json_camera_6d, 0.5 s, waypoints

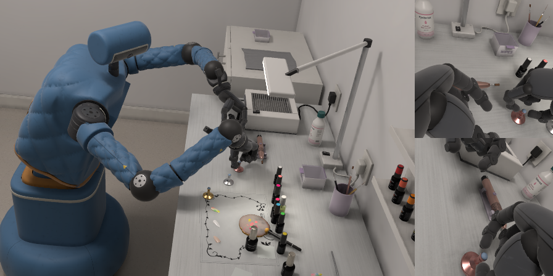R 111 88 1599, -6 82 57, 64 -41 65, 9, tips 17 29 108, 25 64 109, 6 44 75, -13 40 67. L 85 -37 1656, -21 94 -27, -95 -26 -17, 16, tips 17 -24 123, 26 -69 125, 6 -44 75, -13 -40 67. Camera 941, 9 -84 -53
{"right": {"position": [0.111, 0.088, 1.599], "rotation": [-0.765, -0.403, 0.502, 0.641, -0.409, 0.649], "gripper": 0.009, "thumb": [0.017, 0.029, 0.108], "index": [0.025, 0.064, 0.109], "middle": [0.006, 0.044, 0.075], "ring": [-0.013, 0.040, 0.067]}, "left": {"position": [0.085, -0.037, 1.656], "rotation": [0.230, -0.220, -0.948, -0.950, -0.264, -0.169], "gripper": 0.016, "thumb": [0.017, -0.024, 0.123], "index": [0.026, -0.069, 0.125], "middle": [0.006, -0.044, 0.075], "ring": [-0.013, -0.040, 0.067]}}

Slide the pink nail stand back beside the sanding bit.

{"right": {"position": [0.111, 0.088, 1.599], "rotation": [-0.765, -0.403, 0.502, 0.641, -0.409, 0.649], "gripper": 0.001, "thumb": [0.017, 0.034, 0.108], "index": [0.025, 0.056, 0.109], "middle": [0.006, 0.044, 0.075], "ring": [-0.013, 0.040, 0.067]}, "left": {"position": [0.085, -0.036, 1.657], "rotation": [0.230, -0.220, -0.948, -0.950, -0.264, -0.169], "gripper": 0.017, "thumb": [0.016, -0.024, 0.123], "index": [0.025, -0.069, 0.125], "middle": [0.006, -0.044, 0.075], "ring": [-0.013, -0.040, 0.067]}}
